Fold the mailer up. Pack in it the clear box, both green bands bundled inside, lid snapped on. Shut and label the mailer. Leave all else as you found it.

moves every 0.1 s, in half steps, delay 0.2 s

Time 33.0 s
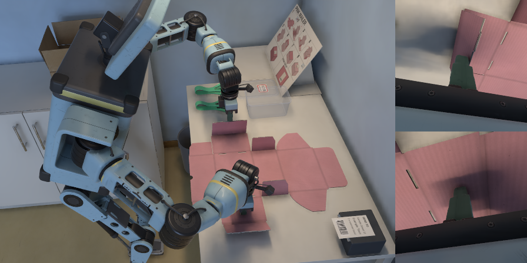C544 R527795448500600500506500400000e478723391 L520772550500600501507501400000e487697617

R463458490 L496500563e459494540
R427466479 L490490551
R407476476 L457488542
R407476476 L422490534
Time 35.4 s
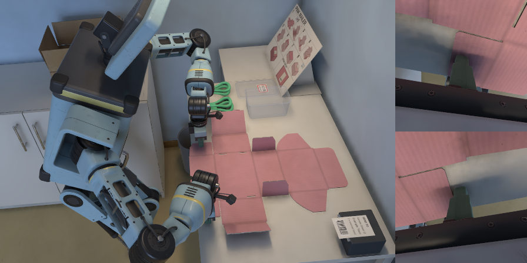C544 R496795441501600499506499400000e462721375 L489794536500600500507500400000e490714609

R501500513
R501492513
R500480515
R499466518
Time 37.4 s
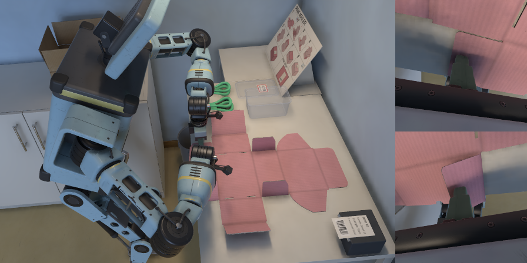C544 R494786472499598519506519402000e473727388 L489794536500600500507500400000e490714608

R501524496e505502505 L503488526
R501516498 L501488542
R501512498 L497496547e473482542
R500512500 L499514533e483492524
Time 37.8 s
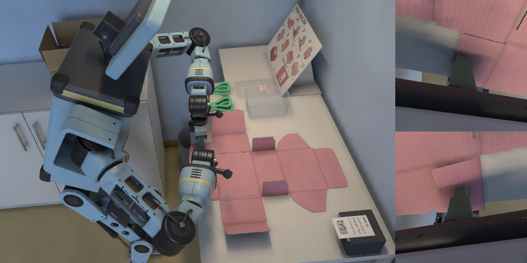C544 R494793472499599514507515401000e474729390 L489793539500600500507500400000e487712613

R500514500 L501526513
L499520502
hold
hold
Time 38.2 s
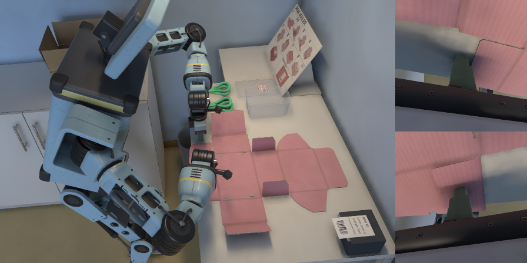C544 R494793472499599515507515401000e474729390 L489795545500600500507500400000e485711616

L498508491
L497504482
L496504476
R500514500 L500504477
L502504484
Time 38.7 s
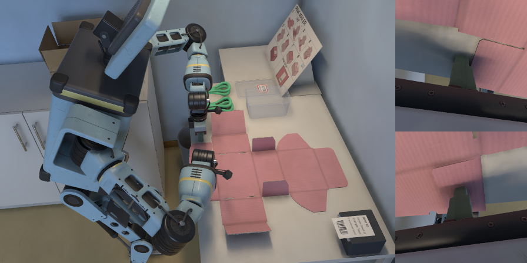C544 R494793472499599514507514401000e474729390 L488795544500600501507501400000e486712615

L503502490
L503492490
L501482488
L502466484
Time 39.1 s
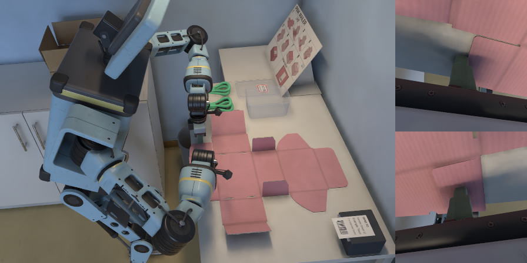C544 R494793472499599514507514401000e474729390 L488795542500600501507501400000e487712613

L502456478
L502452470
L503454461496500501500e521478479
L504460451492500500500e522482475
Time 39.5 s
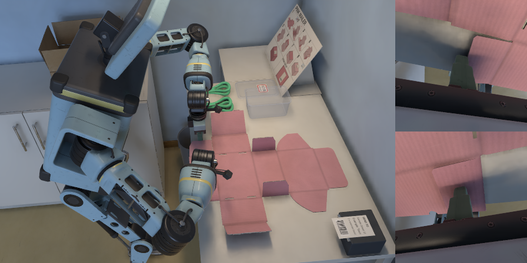C544 R494793472499599514507514401000e474729390 L488789541500600502507502400000e488710613

L503468445487500501500e517492476
L504480441482500499500e511502482
L506488443478500498500
L506496441478500498500
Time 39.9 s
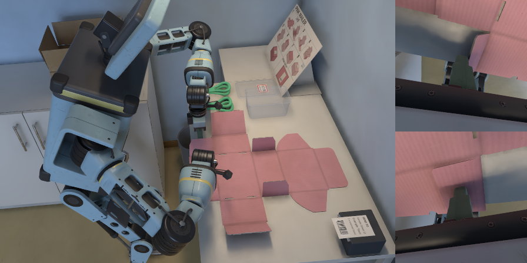C544 R494793472499599514507514401000e474729390 L489780533500600498507498400000e492706608

L506504441480500498500
L503514445485500500500
L504524451492500500500
L504536466498500499500
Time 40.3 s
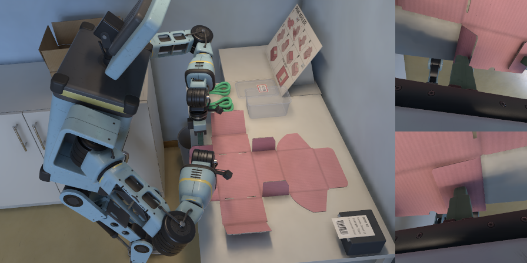C544 R494793472499599514507514401000e474729390 L490779520501599483507483402000e493709605

L503546482504500501500e508520473
L502546494506500502500
L502538501508500500500
L499530504508500500500
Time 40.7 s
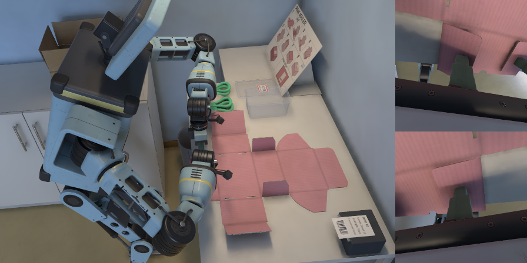C544 R494793472499599514507514401000e474729390 L490786513501598481507481402000e495715598

L501522504
L501516502502500501500
L501514502
L502510501
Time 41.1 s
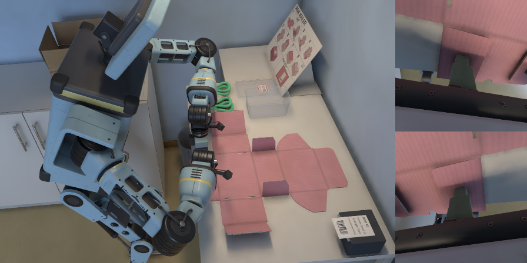C544 R494793472499599514507514401000e474729390 L490792513501599485507485401000e496718595

R500510500498500499500 L502508501502500501500
R500488500494500500500 L500486500506500500500
R501458498487500501500 L500458500512500501500
R502428486482500499500 L499428510516500501500e520446481
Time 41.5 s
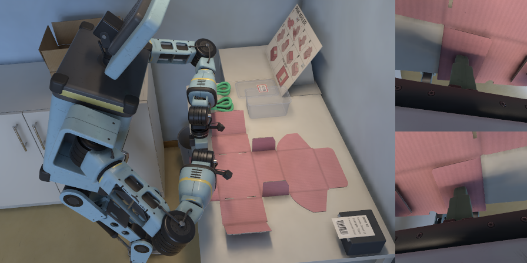C544 R494793472499599514507514401000e474729390 L490793513501599486507486401000e496718595

R499418475480500498540 L502418523520504502500
R495426476488500499540 L528430510515518500500
R487444482496500501538 L556452487506536500540
R473478478 L568474474502560501540
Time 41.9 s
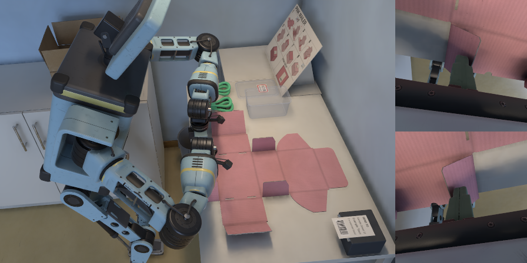C544 R494778468500600501507501400013e479721391 L491778516500600499504499400000e500706591

R464506473 L566492471500582500540
R471514479 L563510468500594500540e511490468
L559522467501596498540e512496460
Re502494499 L559530467501596498540e508506457
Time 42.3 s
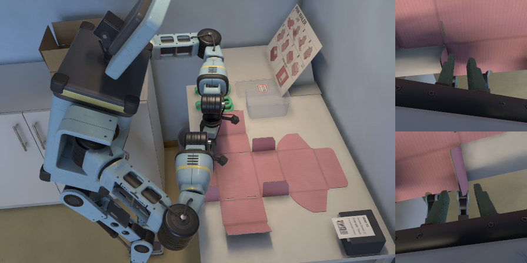C544 R489774464500600500507500400044e477720388 L503774512500600500465500406029e502703587

L557532468499596498540e506510456
L555534468499596498531e504512455
L551532469501590498500
L531520480501558498500
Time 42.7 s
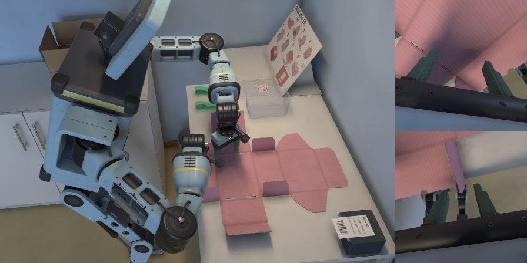C544 R488775463500600500506500400044e476719386 L516779504500600500412500452087e504703577

hold
hold
hold
R501522498 L501532498
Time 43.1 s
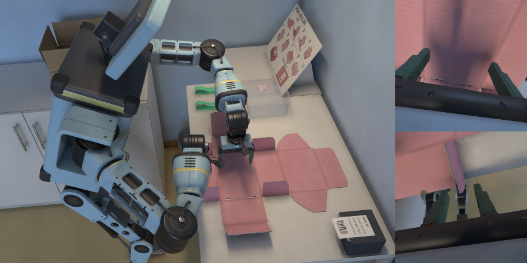C544 R488775463500600500506500400044e476719387 L523784500500600500400500494104e504705571

R501544496 L501562496
R501554496500498500500 L499568498
R501548496 L501550498500498500500
R501530498 L500530500
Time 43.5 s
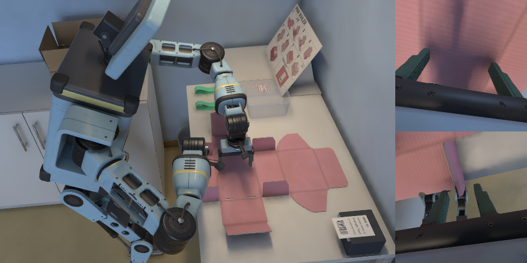C544 R488781463499600500507500400044e474723386 L523792500500600500400500493104e503711569

hold
hold
R502500499500500500460
R501500498500500500460
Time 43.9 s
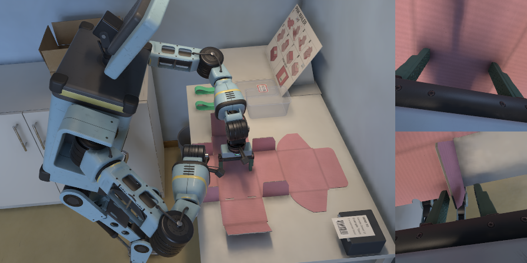C544 R487786462500600500507500400044e473725387 L523795500499600500400499493104e503712568

R502500499500500500460
R502500499500500500470
hold
hold
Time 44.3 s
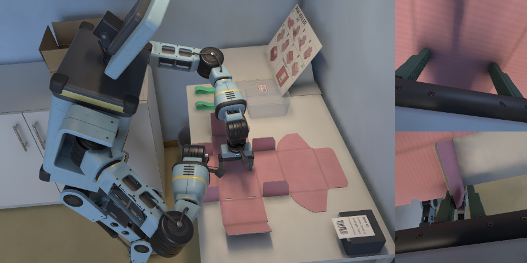C544 R487786462500600500508500400016e473725386 L523795500499600500400499493104e503712568

hold
R502500501
R502500499
hold
R502500499
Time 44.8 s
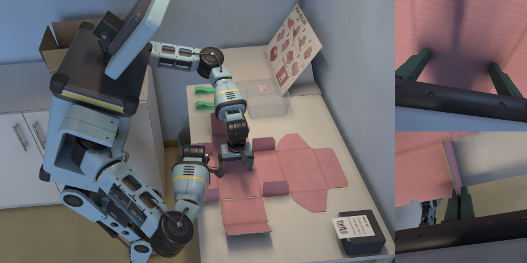C544 R487786462500600499507499400002e473725386 L523795500499600501400499493104e503712568

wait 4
R505500497
hold
hold
hold
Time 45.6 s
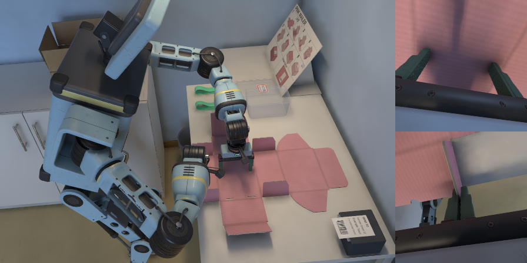C544 R487786461500600500507500400002e473724386 L523795500499600500400499493104e503712568

R511490499500500500507
R521478500
R533466501499500498500
R543460504499500496507
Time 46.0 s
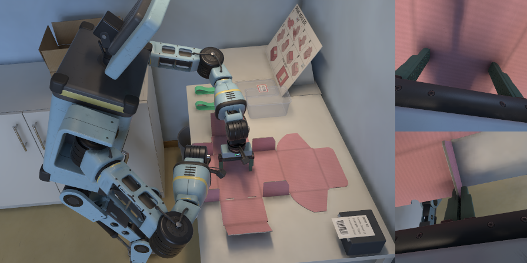C544 R488785461498600500507501400003e473724386 L523795500499600500400500493104e503712568

R557460504
R567464505e523472513
R575476507
R577488507
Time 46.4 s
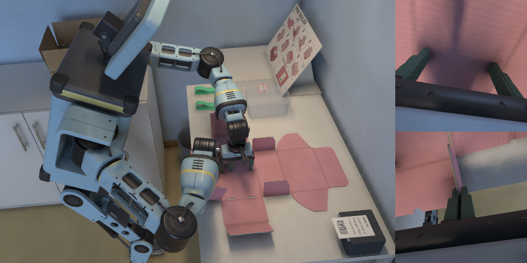C544 R497777462499600500508500400003e476720387 L523795499500600500400500492104e503712568

R575502507
R573514506
R567522507
R557528506
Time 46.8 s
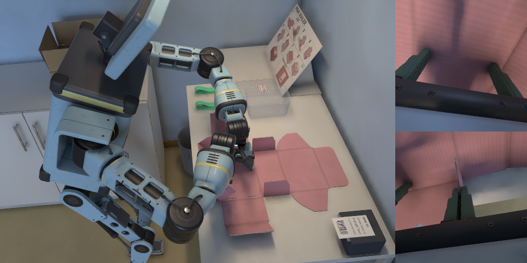C544 R512775463499600499507499400003e481717392 L523795499500600500400500492104e503713568

R543528504
R530524504501500496527
R518518503
hold
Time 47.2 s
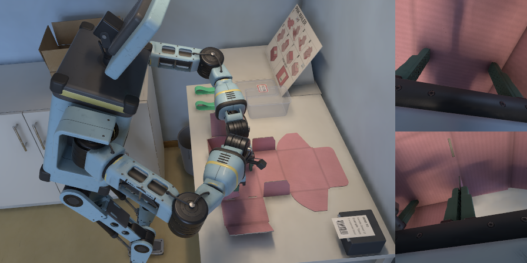C544 R523780464500600499507499400013e484719397 L523795499500600500400500492104e503713568

hold
R500494500502500501514
R506458502e507474498
R514422502
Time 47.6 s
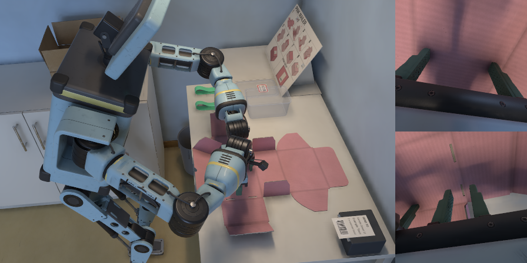C544 R523781464500600500507500400044e484719397 L523795499500600500400500492104e503713568

R534414504
R557432506
R583462509
R597492509
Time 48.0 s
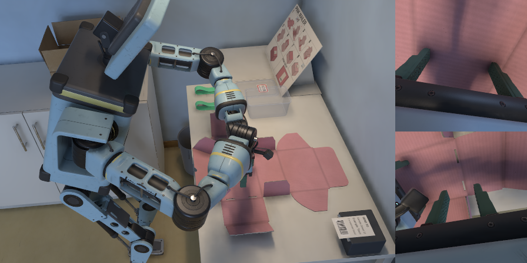C544 R528766464500600500507500400044e486713398 L523795499500600500400500492104e503712568

R604510509
R604516509
R593530508
R579546506
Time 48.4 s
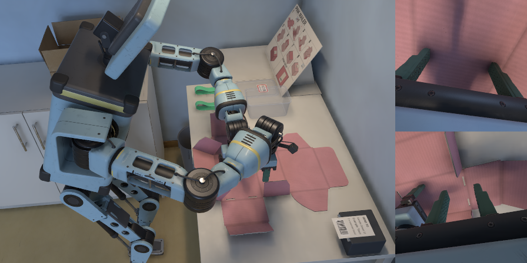C544 R551764467499600501507501400044e495709414 L523795499500600500400500492104e503712568

R561570505
R543590504
R523586500
R511564499
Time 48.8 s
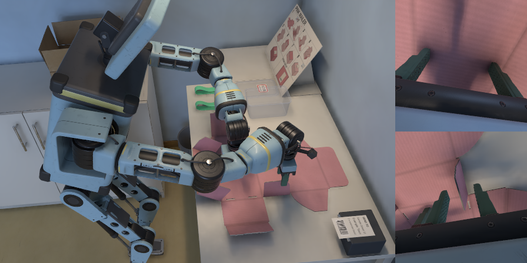C544 R563775468499600501507501400044e497711428 L523795499500600500400500492104e503712568

R504536499
hold
hold
hold
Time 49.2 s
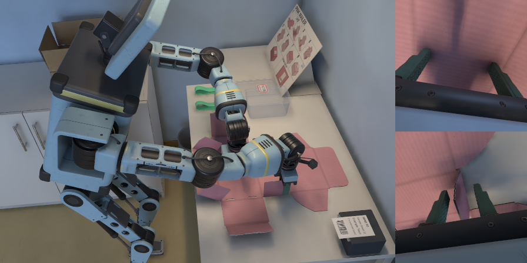C544 R565786468500600500507500400044e496716436 L523795499500600500400500492104e503712568

hold
hold
R500504500
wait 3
R506502500500498500460
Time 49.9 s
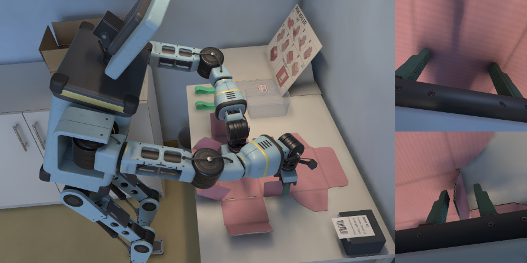C544 R565786468500600500507500400044e496717436 L523795499500600500400500492104e503712568

R508502500500498500460
R506502500500498500460
R505502497
hold
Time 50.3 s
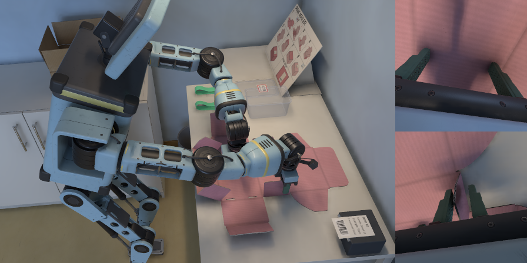C544 R566786468500600500508500400020e496717437 L523795499500600500400500492104e503712568

hold
R501500502
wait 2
R494490500500500500507e502490478
R484478499
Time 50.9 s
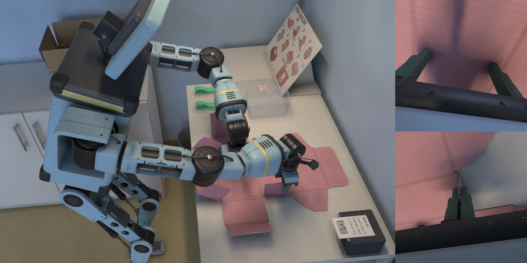C544 R566786467500600500509500400002e496716438 L523795499500600500400500492104e503712568

R471466498
R459460497501498504507
R447460497501498504500
R435464496
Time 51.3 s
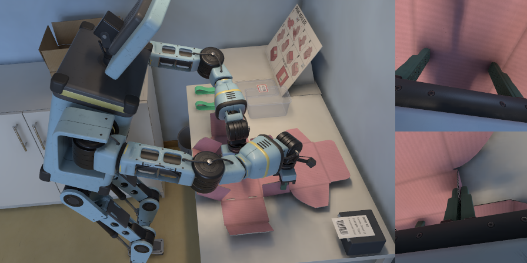C544 R562782467502600499508499400003e496714426 L523795499499600500400499492104e503712568

R426476496
R426490496
R428504496501498504500e481506449
R431516495e479508457 Le501504498
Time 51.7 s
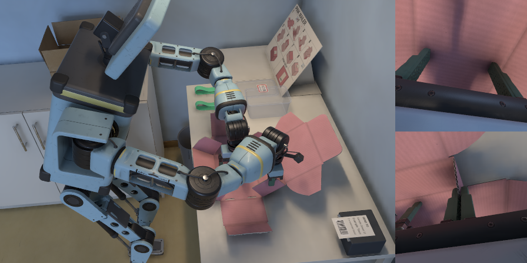C544 R549775465502600500508499400003e492714411 L523795499499600500400499493103e503712568

R437526496
R447532497
R459532499
R471528498
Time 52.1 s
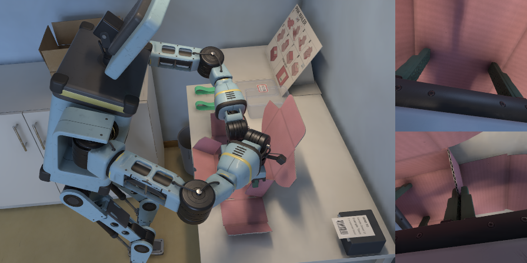C544 R537776464502600500508500400003e489715404 L523795499499600500400499493103e503712568

R485520500
hold
hold
hold
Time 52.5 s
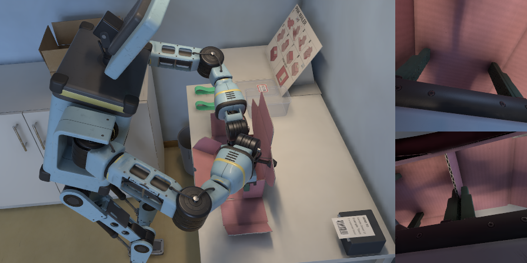C544 R531780464501600499509499400003e487718401 L523795499499600500400499493103e503712568

L497478503
L493436502500500500485
L494402500499500498500
L491400504e507438521
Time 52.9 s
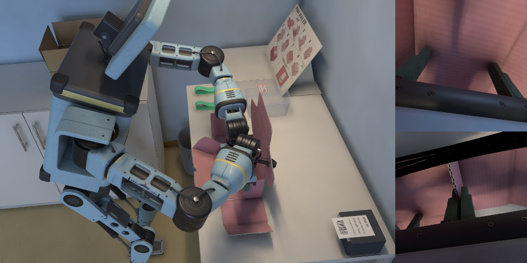C544 R531780464501600500509500400003e486718401 L523791500499600500400499493104e503711569

L484404512e502440528
L474414526e499448539
L459442549e494462559
L446468566e486476571
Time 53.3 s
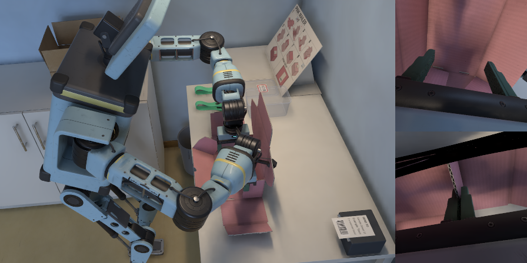C544 R531780464500600500509500400003e487718401 L520770501501600500400501493088e505699574

L435490573e480488576
L431508568
L426532556
L431542538
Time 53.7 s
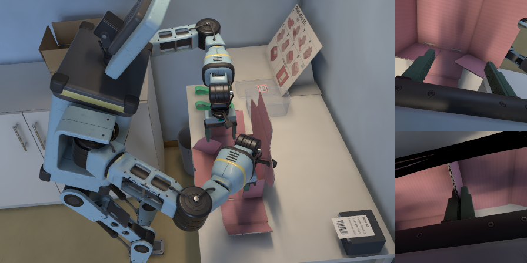C544 R531780464500600500509500400003e487718401 L505764517501600500400501492088e501693592

L455534520
hold
hold
hold
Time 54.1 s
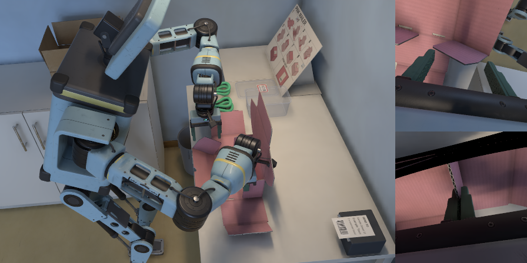C544 R531780464501600500509500400003e487718401 L496770522501600500400501493088e499697597

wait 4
L501502498
hold
L502502501
hold
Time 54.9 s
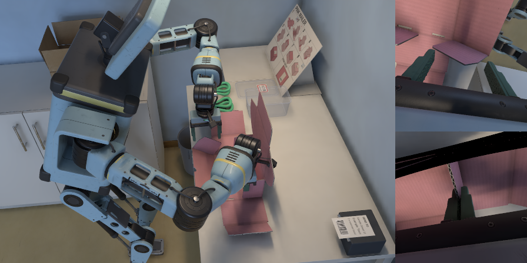C544 R531780464500600500509500400003e487718401 L496770522500600500400500493088e499697597

L502508501
L502520499
L505522497
L511514499
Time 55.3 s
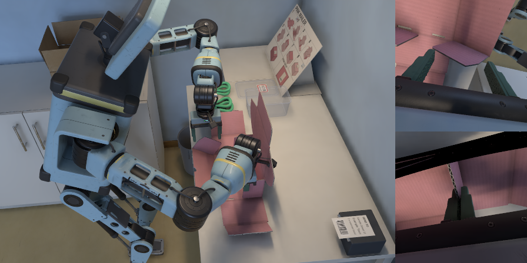C544 R531780464500600500509500400003e487718401 L496771522500600500400500492088e499697597

L523500500
L539486503501500498500e501484502
L551480504500500494500e500478500
L557482506500500494500
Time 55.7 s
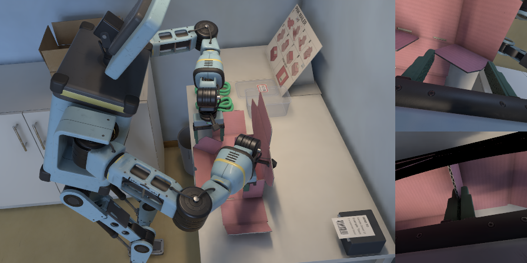C544 R531781464500600500509500400003e487718401 L499773522500600500400500493088e499699596

L559486504500500494500
L559496504502500494500
L557504506
L550514506501500498500
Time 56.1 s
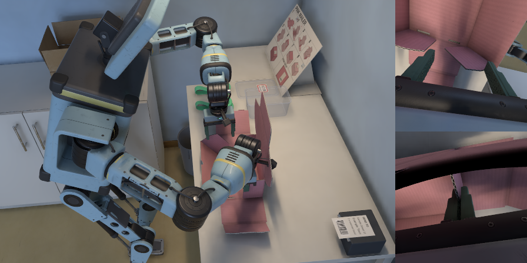C544 R531781464501600500509500400003e486718401 L510769523503600500400503493089e499695597

L538524505499500502500
L522532504499500504500
L508534502499500502500
hold
